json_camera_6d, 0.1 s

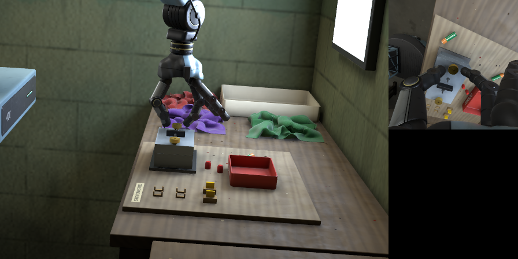R -45 -28 1718, -7 96 26, 95 -2 32, 34, tips 0 -30 176, 30 123 159, 0 28 178, -30 125 157. Camera 1326, 7 -96 -26
{"arm": {"position": [-0.045, -0.028, 1.718], "rotation": [-0.310, -0.269, 0.912, 0.949, -0.020, 0.316], "gripper": 0.034, "thumb": [0.000, -0.030, 0.176], "index": [0.030, 0.123, 0.159], "middle": [0.000, 0.028, 0.178], "ring": [-0.030, 0.125, 0.157]}}

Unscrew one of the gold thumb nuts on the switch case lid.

{"arm": {"position": [-0.045, -0.029, 1.718], "rotation": [0.155, -0.253, 0.955, 0.986, 0.105, -0.132], "gripper": 0.035, "thumb": [0.000, -0.030, 0.176], "index": [0.030, 0.125, 0.157], "middle": [0.000, 0.028, 0.178], "ring": [-0.030, 0.125, 0.157]}}
